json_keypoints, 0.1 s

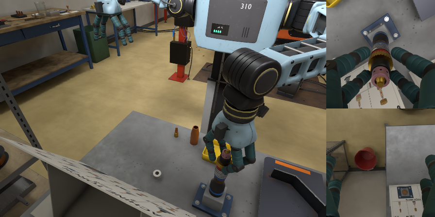R 366 -372 347, 0 0 -100, 0 100 0, 112, tips 19 -66 131, 19 66 131, -19 66 131, -19 -66 131. L 591 124 194, 0 0 -100, 52 85 0, 25, tips 18 21 131, 19 -21 131, -19 -21 131, -19 20 131. Base. Camera 914 136 554, -71 -39 -59, -48 88 0
{"right": {"points": [365.6, -372.2, 466.8, 365.4, -437.8, 346.7, 365.7, -306.1, 346.9], "thumb": [18.6, -65.9, 131.1], "index": [18.6, 65.8, 131.2], "middle": [-18.6, 65.8, 131.2], "ring": [-18.6, -65.8, 131.2]}, "left": {"points": [591.9, 123.8, 313.9, 603.3, 143.3, 193.9, 579.5, 104.5, 194.0], "thumb": [18.4, 20.8, 131.1], "index": [18.6, -20.9, 130.9], "middle": [-18.6, -20.6, 131.2], "ring": [-18.6, 20.2, 131.0]}, "base": [0.0, 0.0, 0.000]}

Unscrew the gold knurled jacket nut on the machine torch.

{"right": {"points": [365.5, -371.9, 467.0, 365.3, -437.5, 346.8, 365.6, -305.8, 347.2], "thumb": [18.6, -65.8, 131.2], "index": [18.6, 65.7, 131.2], "middle": [-18.6, 65.7, 131.2], "ring": [-18.6, -65.7, 131.2]}, "left": {"points": [591.4, 123.7, 313.3, 612.4, 131.0, 193.3, 570.1, 116.4, 193.4], "thumb": [18.1, 20.7, 130.9], "index": [18.6, -20.8, 130.7], "middle": [-18.6, -20.4, 131.2], "ring": [-18.6, 20.5, 131.3]}, "base": [0.0, 0.0, -0.001]}
